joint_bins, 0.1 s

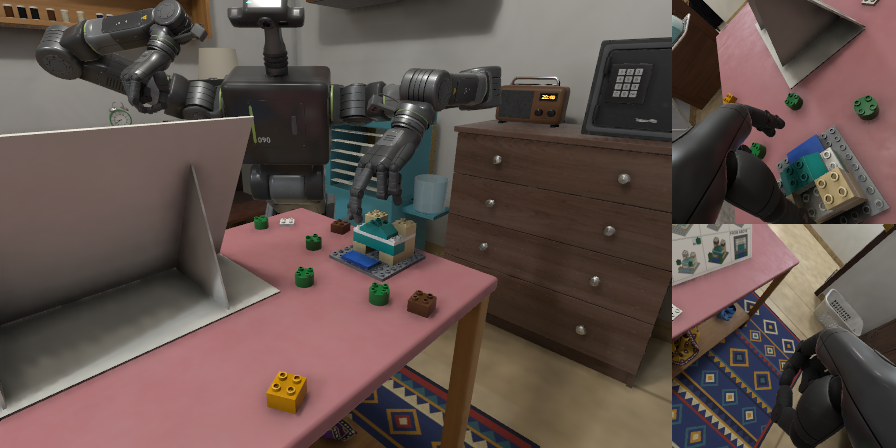R joints 151 60 -83 141 103 -113 107, 357 -240 234, 0 0 -100, 87 -50 0, 0, tips 18 40 105, 20 54 107, 6 44 66, -10 42 59, -21 41 54. L joints 126 62 -105 102 102 -54 -7, 575 251 101, 1 1 -100, -72 70 0, 96, tips 15 12 123, 23 -106 124, 6 -105 125, -10 -40 66, -22 -39 60. Torso joints 101. Base. Camera 1223 198 317, -93 -3 -36, -3 100 0

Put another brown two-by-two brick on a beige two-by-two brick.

128 128 128 128 128 128 128 0 129 135 125 129 121 124 128 128 128 128 128 128 128 128 128 128 126 130 123 131 125 124 255 128 128 128 128 128 128 128 128 128 128 128 128 128 128 128 128 128 128 128
